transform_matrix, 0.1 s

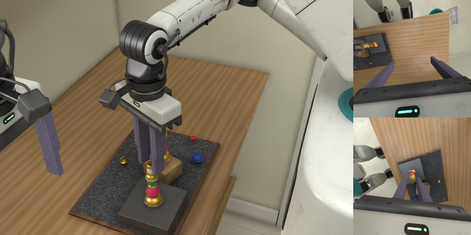R 415 -89 162, 0 0 -100, 91 -41 0, 32. L 497 148 267, 0 0 -100, 0 100 0, 128. Base. Camera 147 403 692, 32 -73 -60, -92 -39 -1
right matrix: 0.409 0.912 0.000 0.415 0.912 -0.409 0.001 -0.089 0.001 0.000 -1.000 0.162; gripper: 0.032
left matrix: -1.000 -0.002 0.000 0.497 -0.002 1.000 0.000 0.148 0.000 0.000 -1.000 0.267; gripper: 0.128
base: 0.000 0.000 0.000

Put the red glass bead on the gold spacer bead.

right matrix: 0.410 0.912 0.001 0.415 0.912 -0.410 0.003 -0.091 0.003 0.000 -1.000 0.177
left matrix: -1.000 -0.002 0.000 0.497 -0.002 1.000 0.000 0.147 0.000 0.000 -1.000 0.267
